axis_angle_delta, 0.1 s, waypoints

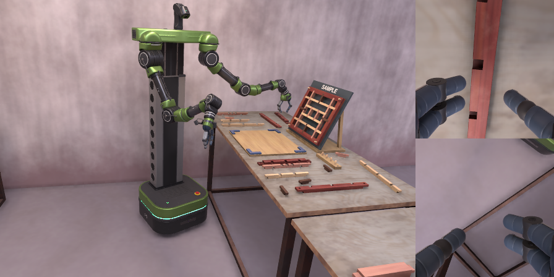R 611 -130 76, 0 0 -100, -60 80 0, 39, tips 0 -29 145, 12 27 147, -12 27 147. L 247 916 63, 0 0 -100, 48 88 0, 39, tips 0 28 146, 12 -28 147, -12 -28 147. Base. Camera 1862 -1040 677, -76 55 -34, 57 82 5

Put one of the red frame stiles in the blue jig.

right position: 0.0 -0.1 0.0; gripper: 3.9; thumb: 0.0 0.0 0.0; index: 0.0 0.0 0.0; middle: 0.0 0.0 0.0
left position: 0.3 -0.5 -3.1; gripper: 3.8; thumb: 0.0 0.0 0.0; index: 0.0 0.0 0.1; middle: 0.0 0.0 0.1
base: 0.0 0.0 0.0
